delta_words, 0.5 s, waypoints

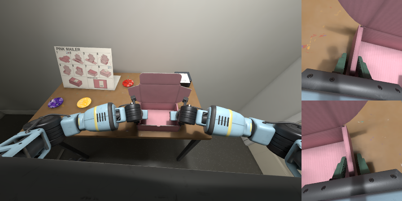R 158 564 345, 0 87 50, 100 0 -1, 30. L -68 564 353, 3 87 49, 100 -2 -3, 30. Base. Camera 1371, 0 76 64, 100 0 0

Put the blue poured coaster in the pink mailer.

R right 10 up 80 near 40 cw 2 L left 20 up 80 near 30 cw 1 open 40 B500500500
